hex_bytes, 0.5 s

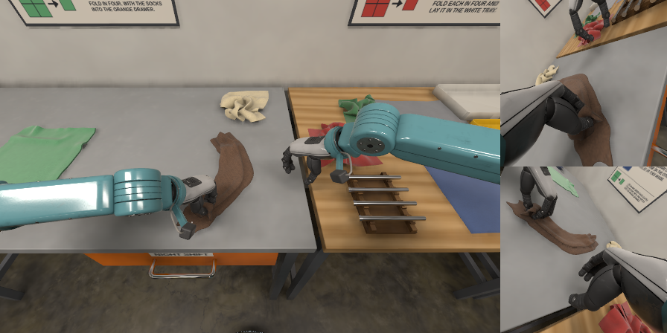R 124 424 347, 0 100 0, -70 0 71, 40, tips 15 19 124, 21 74 125, 4 74 125. L -110 472 275, 0 100 0, -48 0 -88, 3, tips 15 -39 124, 19 -57 125, 3 -57 125. Base. Head 0 49. Camera 1317, 0 75 66, 100 0 0

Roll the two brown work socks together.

8008008008008008009548008008008008008008008008007F17F27FB8007FF83377C7FC8AA7FF7FC7677FA8117897FC800800800800800
